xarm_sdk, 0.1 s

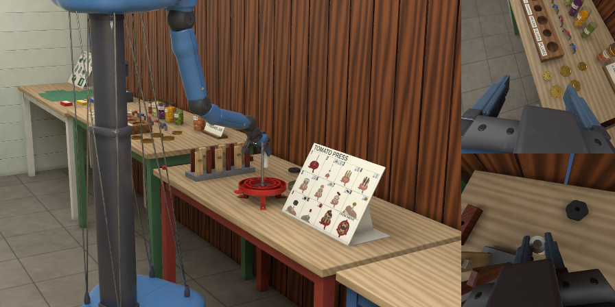R 609 -288 862, 68 -1 -74, -2 -100 0, 23. L 461 512 1195, 53 41 -74, 62 -79 0, 94. Base. Camera -2117 -1968 1673, 80 55 -25, 57 -82 0
right.set_servo_cartesian([608.6, -288.4, 862.3, -179.8, -42.5, -1.3])
right.set_gripper_position(211)
left.set_servo_cartesian([461.2, 511.9, 1195.2, -179.8, -41.9, 37.8])
left.set_gripper_position(850)
base.move(0.0, 0.0, 0.0)

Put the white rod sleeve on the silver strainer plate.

right.set_servo_cartesian([567.8, -314.7, 894.7, -180.3, -42.9, -14.5])
right.set_gripper_position(2)
left.set_servo_cartesian([460.0, 512.0, 1195.7, -179.8, -42.0, 37.9])
base.move(-0.1, 0.0, 0.0)
